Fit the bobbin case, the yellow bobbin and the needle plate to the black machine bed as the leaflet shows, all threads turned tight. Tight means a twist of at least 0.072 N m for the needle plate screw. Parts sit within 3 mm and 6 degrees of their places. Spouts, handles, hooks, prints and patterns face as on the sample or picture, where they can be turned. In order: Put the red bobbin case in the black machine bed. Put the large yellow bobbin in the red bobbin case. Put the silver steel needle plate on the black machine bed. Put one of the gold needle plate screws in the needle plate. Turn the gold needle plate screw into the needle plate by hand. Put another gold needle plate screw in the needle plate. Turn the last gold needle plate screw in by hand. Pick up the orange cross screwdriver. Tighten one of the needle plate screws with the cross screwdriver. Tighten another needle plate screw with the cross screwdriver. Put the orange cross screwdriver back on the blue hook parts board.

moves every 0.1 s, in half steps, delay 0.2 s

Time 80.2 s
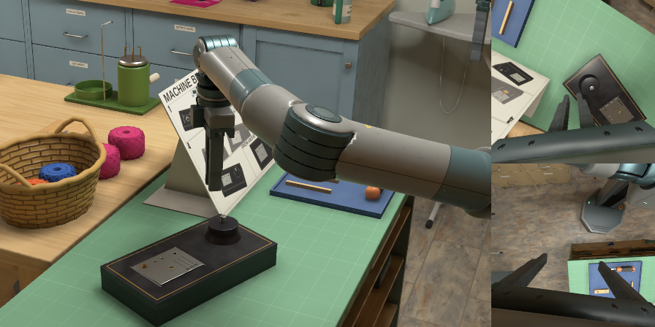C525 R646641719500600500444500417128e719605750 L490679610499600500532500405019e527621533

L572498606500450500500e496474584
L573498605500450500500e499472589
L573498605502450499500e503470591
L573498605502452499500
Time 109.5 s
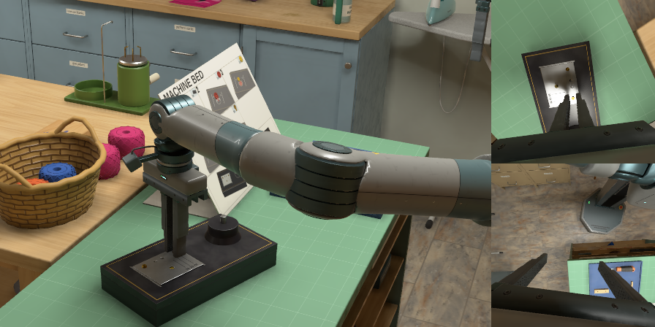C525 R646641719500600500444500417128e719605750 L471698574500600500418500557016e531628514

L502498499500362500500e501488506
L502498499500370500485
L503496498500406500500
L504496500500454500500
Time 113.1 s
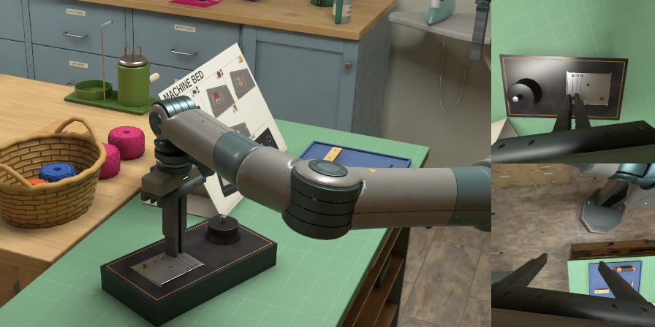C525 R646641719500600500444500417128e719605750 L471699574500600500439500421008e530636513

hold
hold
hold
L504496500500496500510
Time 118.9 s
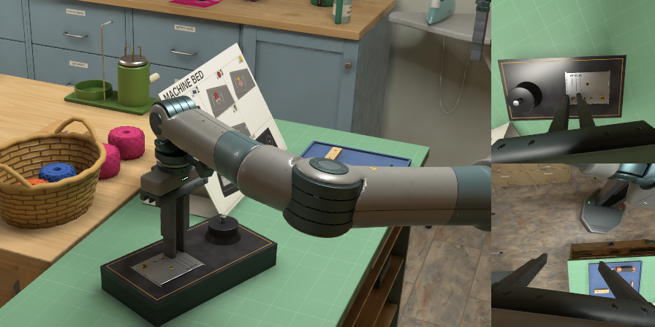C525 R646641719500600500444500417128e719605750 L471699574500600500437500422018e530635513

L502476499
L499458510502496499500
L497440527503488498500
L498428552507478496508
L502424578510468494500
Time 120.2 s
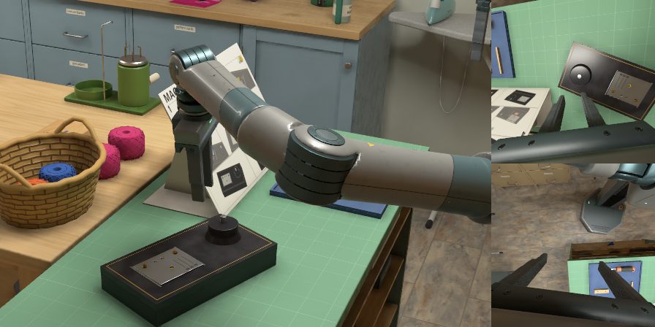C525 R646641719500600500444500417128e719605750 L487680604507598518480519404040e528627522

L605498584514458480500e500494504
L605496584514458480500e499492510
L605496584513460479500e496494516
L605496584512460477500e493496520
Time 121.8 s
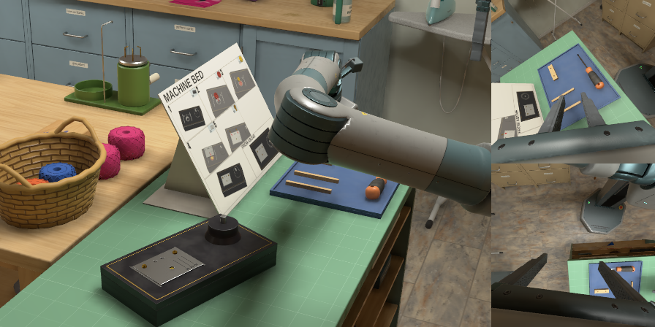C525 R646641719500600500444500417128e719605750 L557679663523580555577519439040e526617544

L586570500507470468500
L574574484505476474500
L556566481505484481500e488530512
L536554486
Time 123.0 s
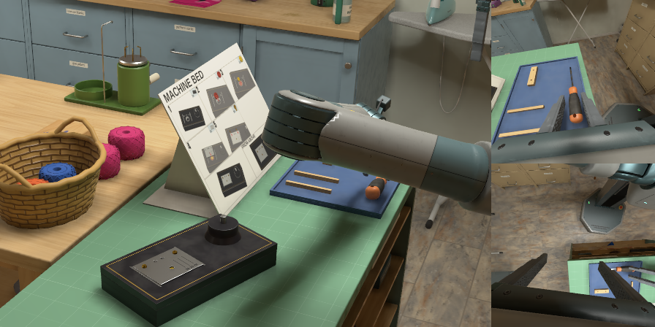C525 R646641719500600500444500417128e719605750 L579698666528571565592500461040e523623551

L504522502499500498500
L503524501
L503522501
L502522499
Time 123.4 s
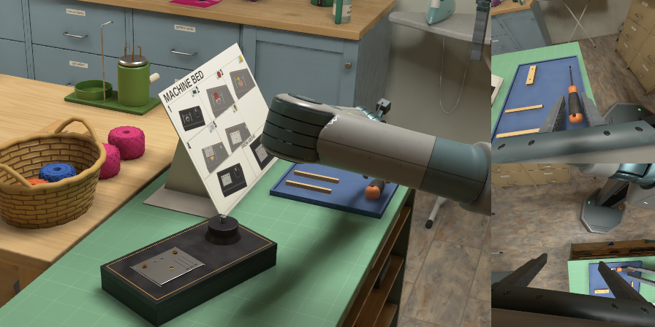C525 R646641719500600500444500417128e719605750 L579701666528571565592500461040e522626552

L502520499
L501518497e498514508
hold
hold
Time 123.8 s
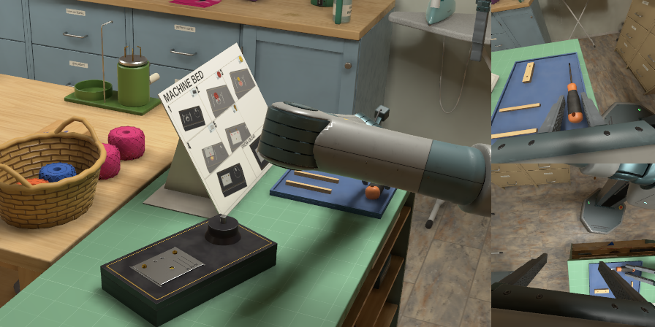C525 R646641719500600500444500417128e719605750 L580705666528571565592499461040e521630553

hold
L502500499501500502460
hold
hold
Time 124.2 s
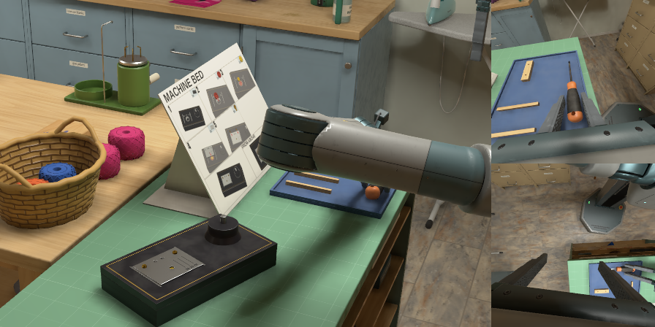C525 R646641719500600500444500417128e719605750 L580706666528571565592499461040e521630553

hold
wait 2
L501486497
L501470497
L498446497
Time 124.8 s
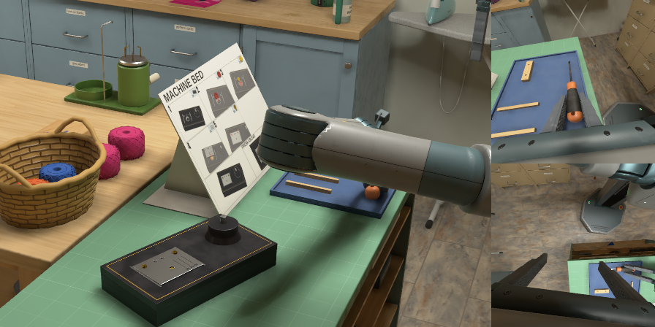C525 R646641719500600500444500417128e719605750 L580706666528571565592500461033e521630553

L494430490e521434476
L476420475e525434448
L458418460
L438424446
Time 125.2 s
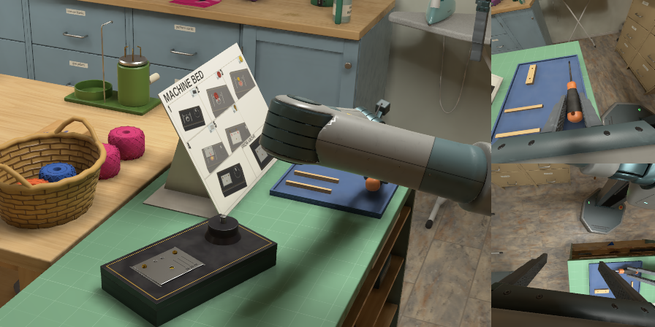C525 R646641719500600500444500417128e719605750 L579697666528571565592500461033e524620549

L428430436
L419438429
L417444426499500498500
L415446422493500504500e524524410
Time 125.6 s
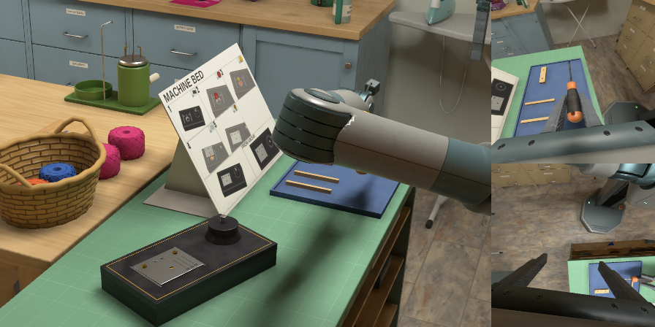C525 R646641719500600500444500417128e719605750 L568685657527571565592500461033e528620530

L411446420487502510500e527502431
L409440416478502518500
L405438414470504524500
L404438412463504528500
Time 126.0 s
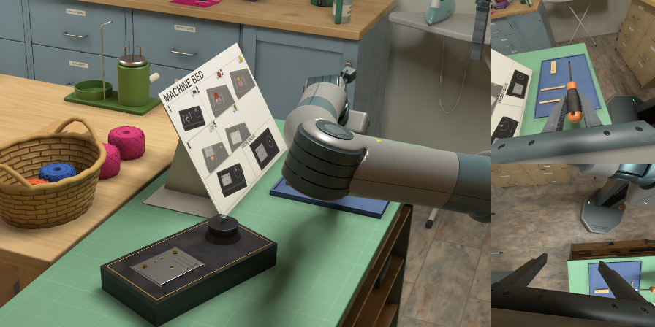C525 R646641719500600500444500417128e719605750 L552675643526574562592501460033e532623516

L402440412462504529500e518448503
L401442410461504528500e516446511
L398444409461504528500e515448514
L400446408461506528500e513454518
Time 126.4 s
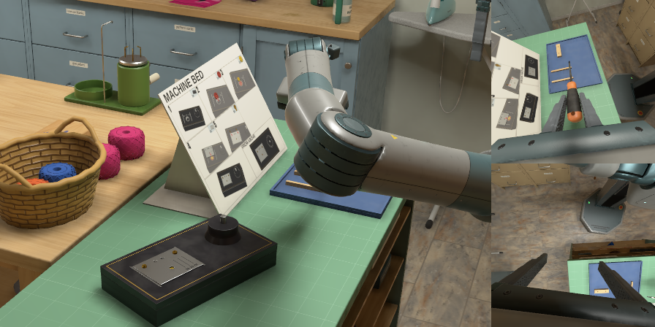C525 R646641719500600500444500417128e719605750 L536665628515588545590507457033e536615514

L398448409459506529500e511456523
L400450408459506529500e509458527
L398452409459504529500e509460527
L398456409459504529500e506464526
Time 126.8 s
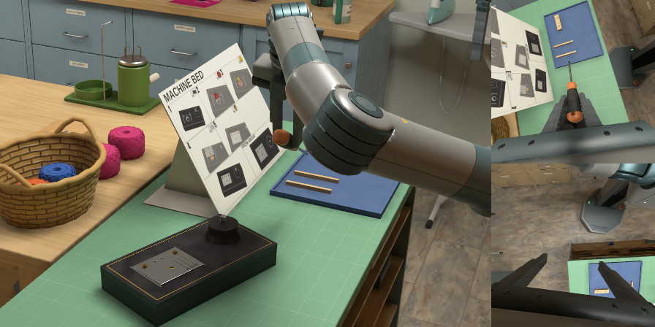C525 R646641719500600500444500417128e719605750 L519656613502597523587510451033e538608516

L397460407458504527500e506468526
L397464407458506527500e504472526
L400470408457506525500e503478524
L400480408457506525500e500484523
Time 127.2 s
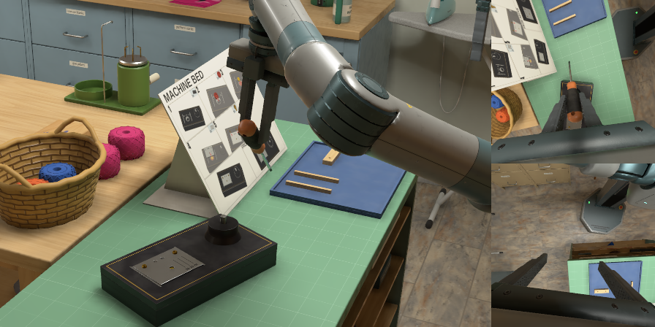C525 R646641719500600500444500417128e719605750 L501649597488599501583511446033e539603520

L401492410457506525500e498492520
L401504410457504525500
L403514413457504525500
L409524416456504524500
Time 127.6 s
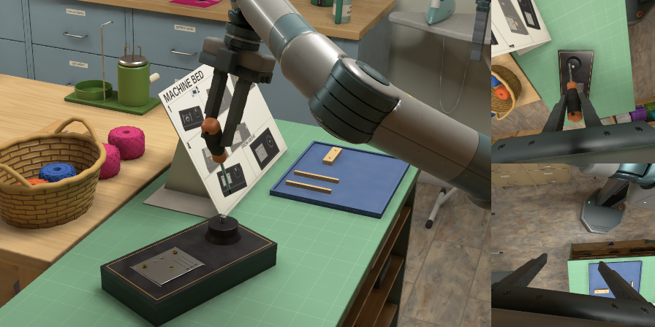C525 R646641719500600500444500417128e719605750 L484647581474594478580508440033e539601522

L415530422456506524500
L427530434463504520500
L442530448471504517500
L462528467e491510508
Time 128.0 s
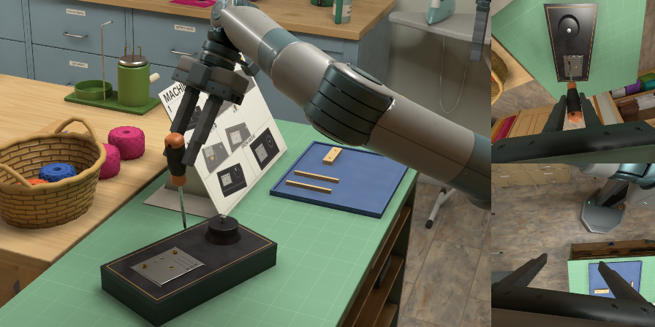C525 R646641719500600500444500417128e719605750 L469652567462582457577502437033e537604523

L481526483
L493516492
L501508497498500501500
hold
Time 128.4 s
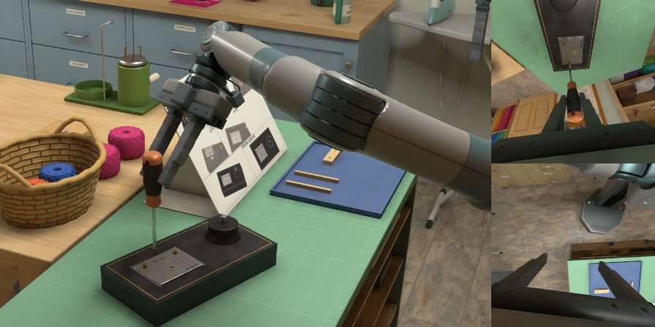C525 R646641719500600500444500417128e719605750 L462657562457575449577500436033e536606523

hold
hold
L494500501
L487506501
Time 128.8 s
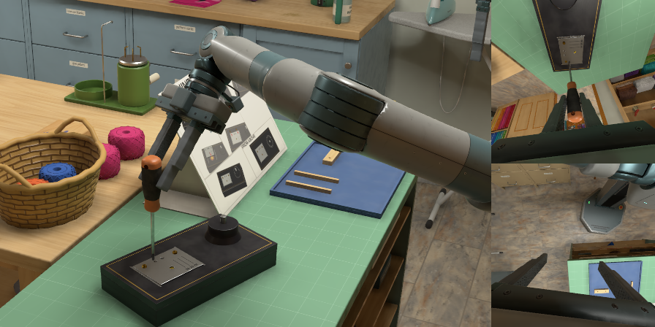C525 R646641719500600500444500417128e719605750 L462658562457575449577500436033e536606524

L480510502
L481510499
L487508498
L493508495
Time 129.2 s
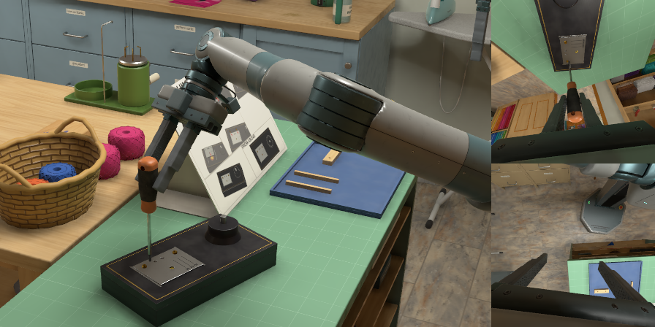C525 R646641719500600500444500417128e719605750 L460659562458575449577500436033e535607525

L498508497
L501508497501504502500
L502506499501516502500
L502504499501530502500
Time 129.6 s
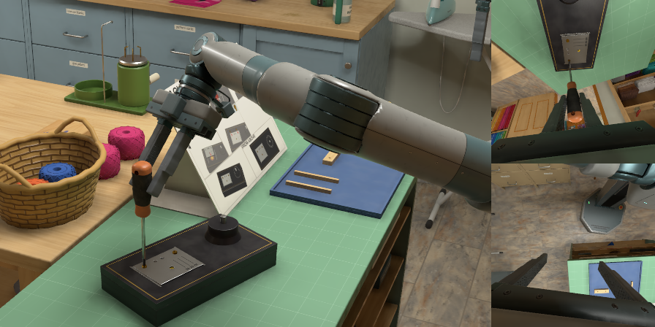C525 R646641719500600500444500417128e719605750 L458661562457575449577500436033e534608525

L502504499500540500500
L501504497502546499500
L501504497502548499500e514544429
L501504497502548499500
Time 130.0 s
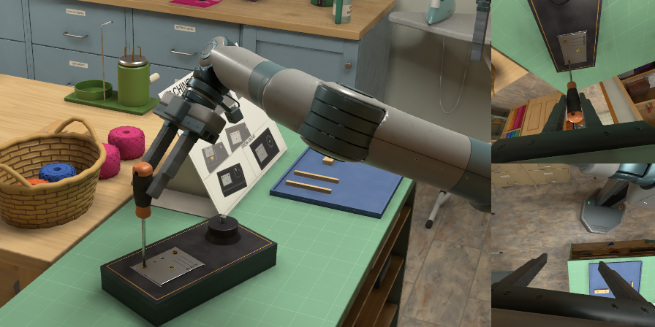C525 R646641719500600500444500417128e719605750 L458661562449574457564500424033e537610516

L501504497500548500500
L502504499502548499500e521550432
L502504499500548500500e520558435
L501504497502548499500
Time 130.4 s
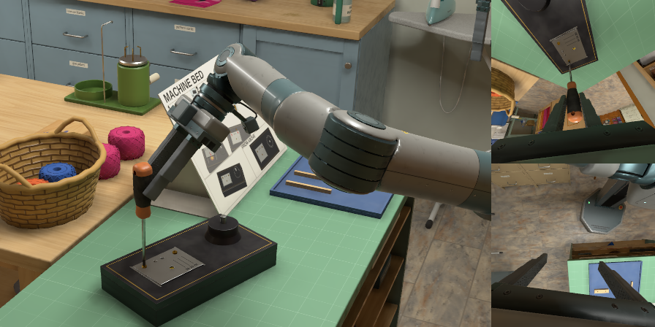C525 R646641719500600500444500417128e719605750 L458661562439574472541500409033e540618504

L501504497502548499500
L501504497500546500500
L502502499500534500500
hold
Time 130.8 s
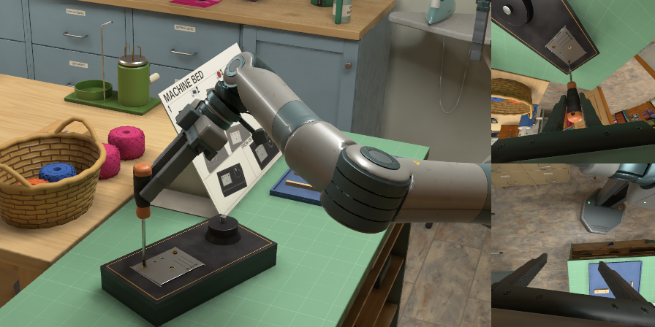C525 R646641719500600500444500417128e719605750 L458661561434574490515500401033e544627494

hold
hold
hold
hold
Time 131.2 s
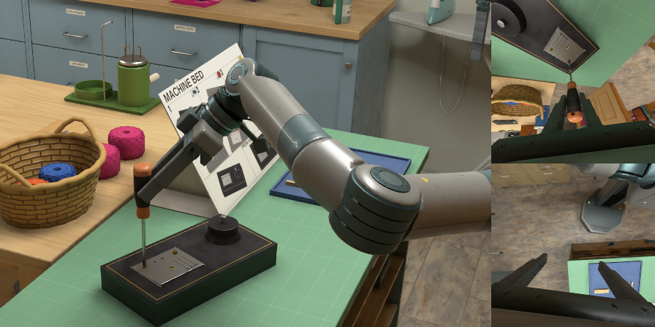C525 R646641719500600500444500417128e719605750 L458661561433574497504500400033e545629492

L502500499500494500500
L502496499500488500500
L503486501500488500500
L506472503500490500500
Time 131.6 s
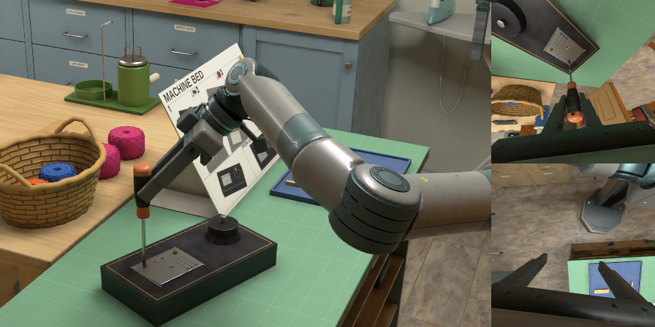C525 R646641719500600500444500417128e719605750 L458661561433574495507500400033e545628492

L520456511500490500500
L538450522500484500500
L559460537500476500500
L572478548500468500500e482442557
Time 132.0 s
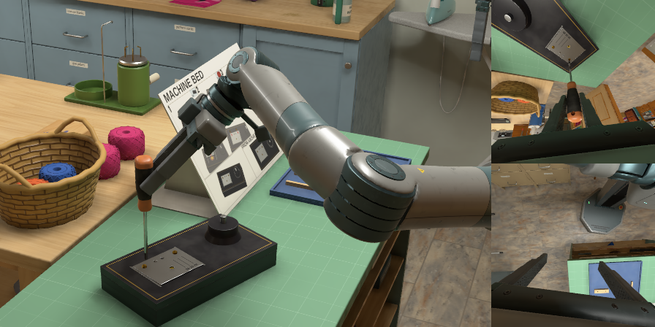C525 R646641719500600500444500417128e719605750 L461655563434575491514500401033e544624496

L570496547500468500500
L559508537500474500500
L539520523500484500500
L522524510
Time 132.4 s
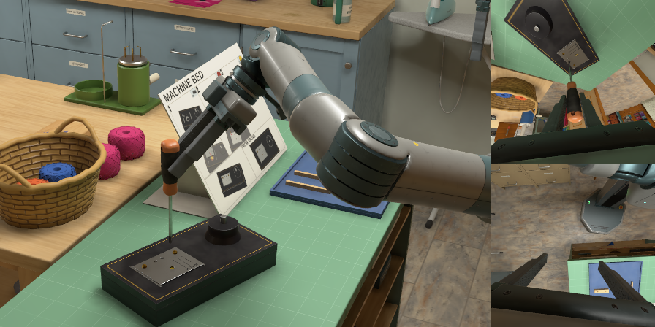C525 R646641719500600500444500417128e719605750 L472654571436574479531500405033e541615505

L510518501
L504508500
hold
hold
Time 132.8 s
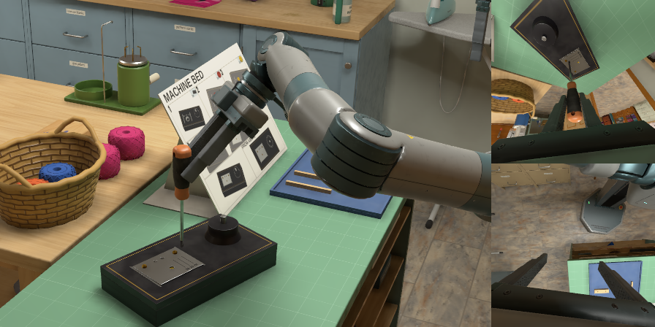C525 R646641719500600500444500417128e719605750 L474657572437574477534500406033e540615506

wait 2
L495504503500502500500
L488508507
L484512509500502500500
L484512509500502500500
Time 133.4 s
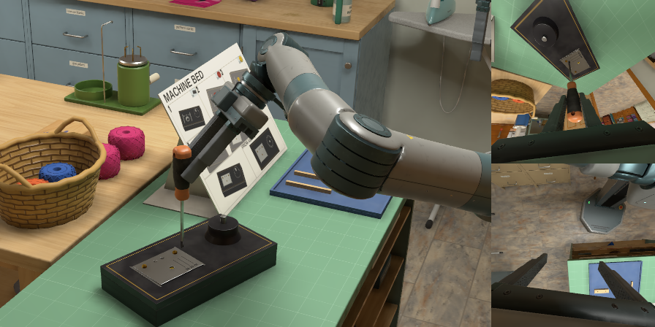C525 R646641719500600500444500417128e719605750 L474658573437574477534500406033e539616507

L490510506
L492508502
L497508499
L501510497500504500500
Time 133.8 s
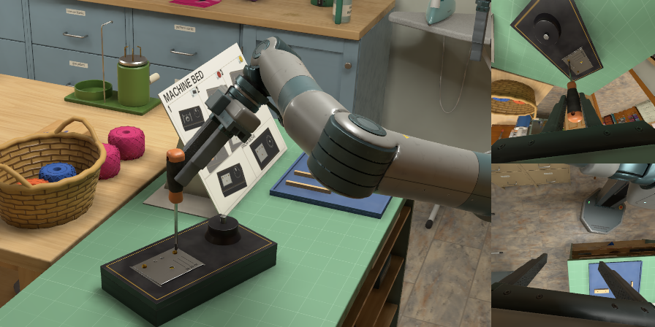C525 R646641719500600500444500417128e719605750 L471660574437575478533500406033e538616508

L502506499501516502500
L502506499501530502500
L501504497500542500500
L501504497500546500500
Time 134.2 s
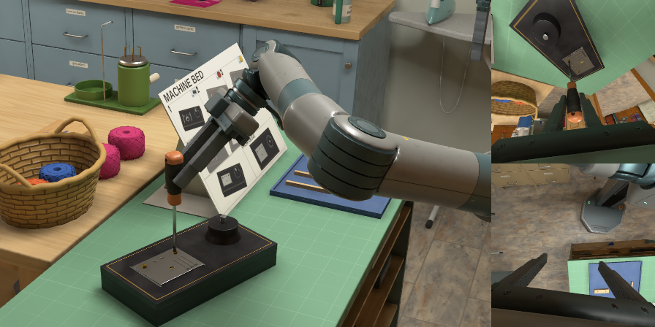C525 R646641719500600500444500417128e719605750 L471661574436574481528500404033e539619505

L501504497502548499500
L501504497500546500500
L499504498500548500500
L500504500500548500500
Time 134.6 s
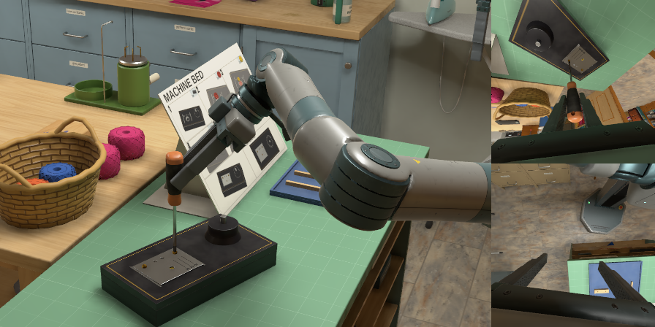C525 R646641719500600500444500417128e719605750 L471661574433574499502500400033e544626494

L501504497500548500500
L501504497500548500500
L501504497500548500500
L502504499500546500500
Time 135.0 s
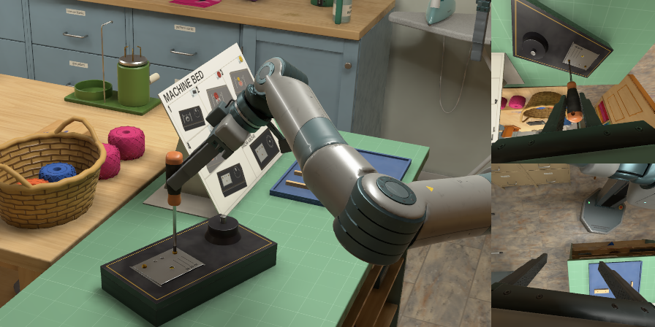C525 R646641719500600500444500417128e719605750 L471661574435574517474500403033e548634486

L502504499498532501500
hold
hold
hold
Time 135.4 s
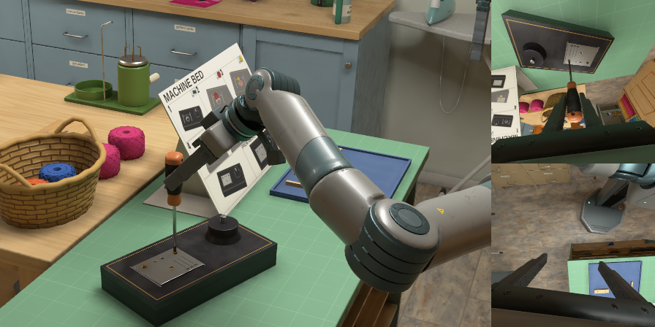C525 R646641719500600500444500417128e719605750 L471661574441574532453501412033e551638483

hold
hold
L502500499500494500500e499484505
L502496499500488500500e494482510
L500484500499488498500
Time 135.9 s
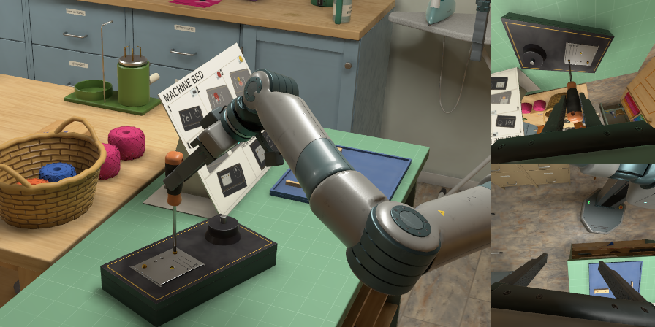C525 R646641719500600500444500417128e719605750 L471661574441574532452500412033e551638483

L500470504
L499452522504494495500
L498442543510492489500
L502450575518486483500
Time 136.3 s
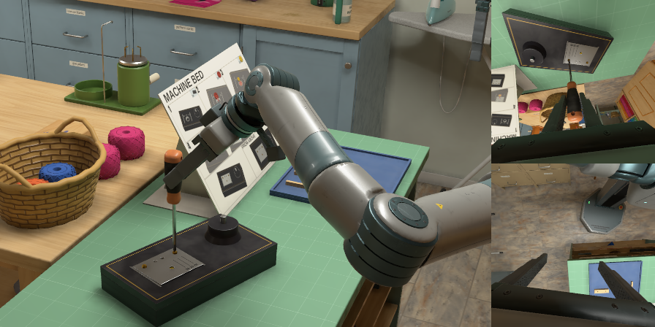C525 R646641719500600500444500417128e719605750 L470658574440575529457500410033e550634485

L514464599523482475500e466428569
L542484607528480472500
L571500602528478469500
L593514591527478468500
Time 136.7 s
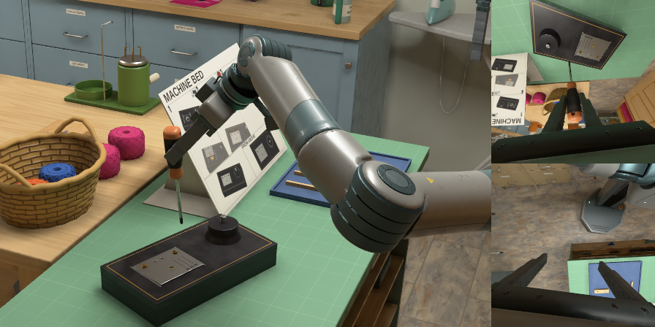C525 R646641719500600500444500417128e719605750 L471651587446578532466514407033e544623495

L602520586525478467500e485476534
L603524585524478465500e487476533
L604528587524478465500e486476536
L604530587523478464500e485480537
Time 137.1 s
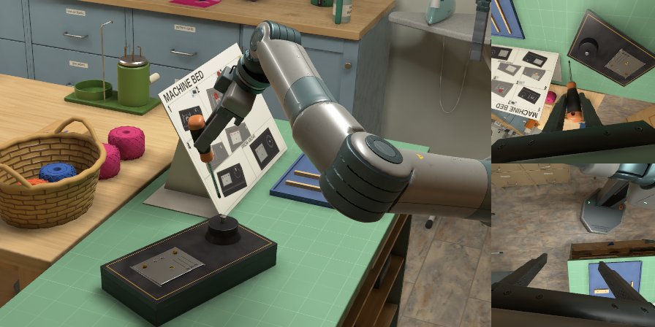C525 R646641719500600500444500417128e719605750 L486654604457582538484534407033e542618501

L604532587521478465500e481480543
L605534584521478465500e481482546
L605536584520476463500e480484549
L603538585520476463500e479486554
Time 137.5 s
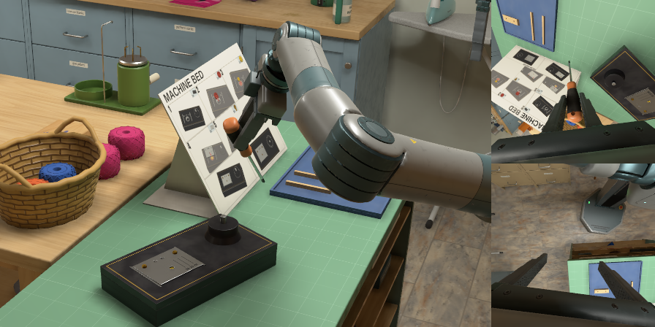C525 R646641719500600500444500417128e719605750 L504659619468584543505547412033e539615508

L603538585517476462500e477484560
L603540585517478462500e477484564
L603540585514478461500e477486567
L603540585514478461500e476490574
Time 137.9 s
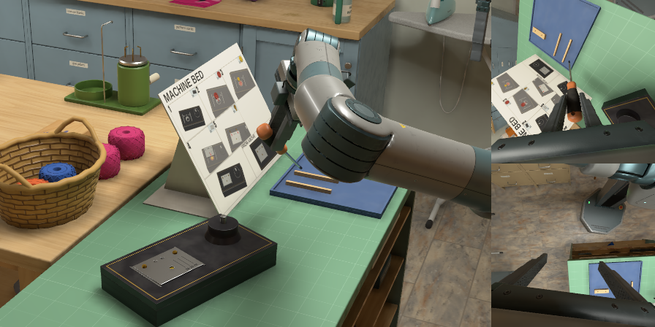C525 R646641719500600500444500417128e719605750 L521666634480585549528552420033e535611518

L603540585513476460500e477492579
L603540585513476460500e477494583
L603540585512478461500e477498588
L603540585511478459500e479502594
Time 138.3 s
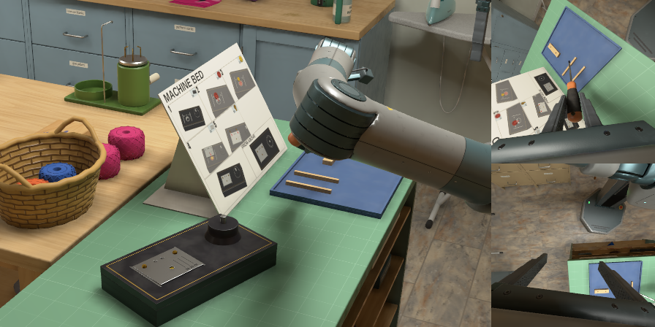C525 R646641719500600500444500417128e719605750 L539673649493584553551549430033e532609531

L606542582509478460500e480506596
L608552566508478458500e480516588
L611564546508478458500e480530577
L602576519505478458500e476550554
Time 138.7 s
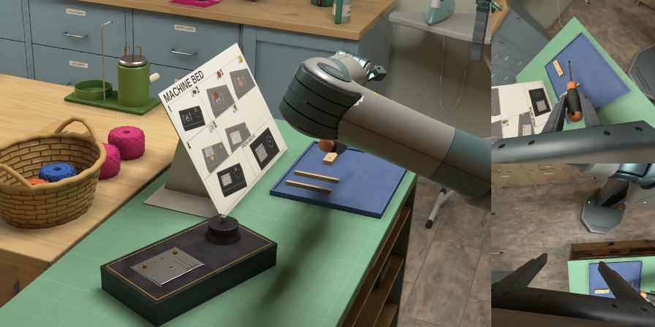C525 R646641719500600500444500417128e719605750 L557681664505582558571538440033e528609547

L589580497505478458500e471572526
L568574486505480458500e470586504
L548566483503480459500
L530552487502484464500
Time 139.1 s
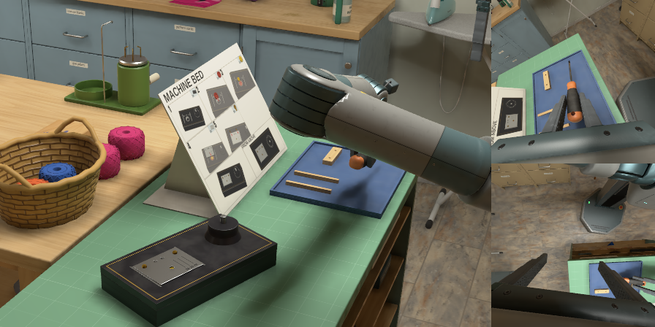C525 R646642719500600500444500417128e719605750 L574694668517577562585520452033e524619554

L517542493500488472500
L510532497500492484500
L505526497500496493500
L503516498
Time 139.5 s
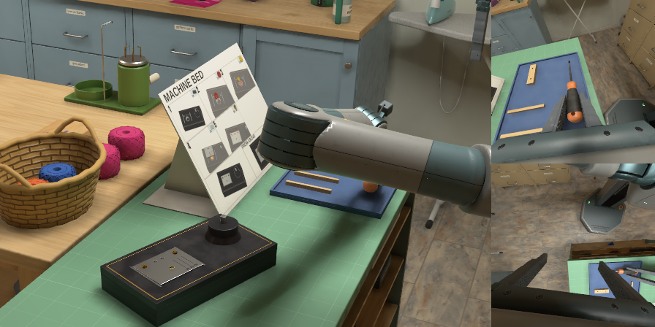C525 R646641719500600500444500417128e719605750 L579704666526572564592502460033e521631552

hold
hold
hold
hold
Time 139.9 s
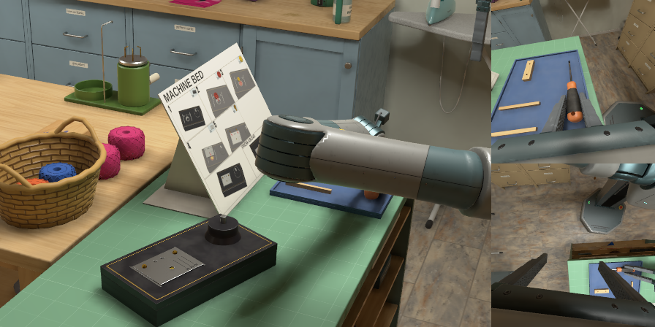C525 R646641719500600500444500417128e719605750 L579706666527571565592501461033e520634552

L501500497499500498510
L501500497499500498506
L501496497
L500484496
L499470494e507470491
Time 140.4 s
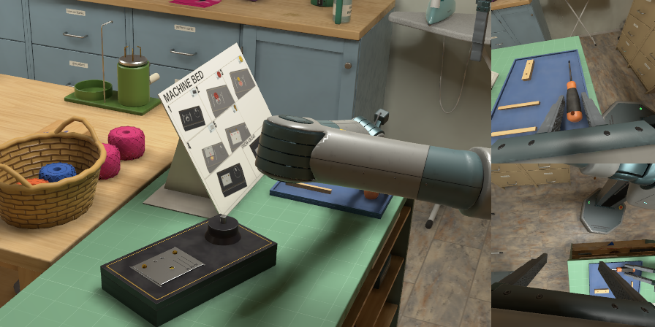C525 R646641719500600500444500417128e719605750 L579706666527572564592500461039e520634552

L497452490e510452482
L496438486497500502513
L493428481488500507500
L490424476477500511513
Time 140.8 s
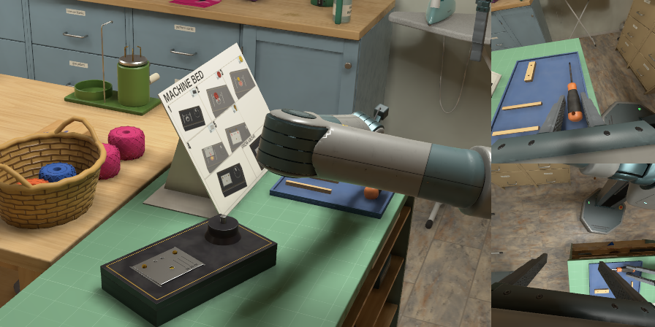C525 R646641719500600500444500417128e719605750 L578701665527571564592500462043e522627550

L490420471469500514500
L490416467462500515511
L491418466464502514500e539410523
L492426467466502513504
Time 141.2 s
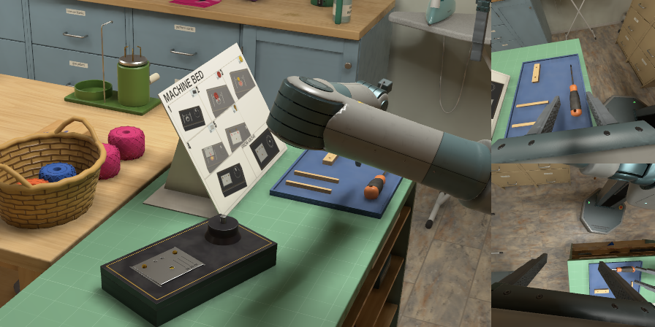C525 R646641719500600500444500417128e719605750 L576688661522581554592500462076e527611551

L494442474474500511500
L494460482482500508500
L496476489
hold
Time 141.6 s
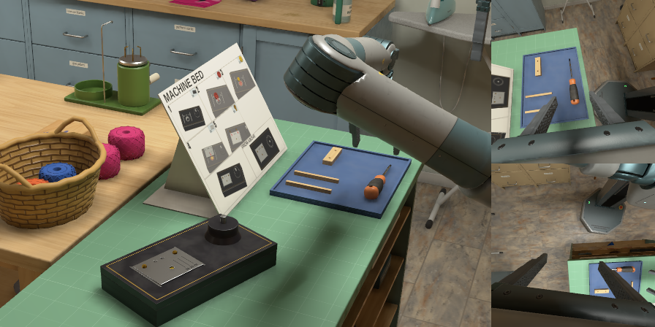C525 R646641719500600500444500417128e719605750 L575676656516591538592500461080e533599554

L500496496498500501500
hold
hold
hold
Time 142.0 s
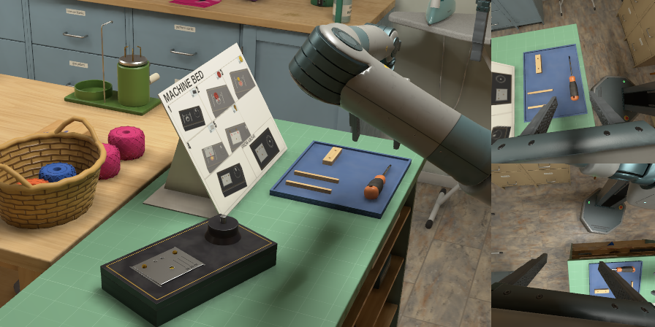C525 R646641719500600500444500417128e719605750 L574674656514593535592500461080e534598554

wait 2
L500500496
hold
L500500496
hold
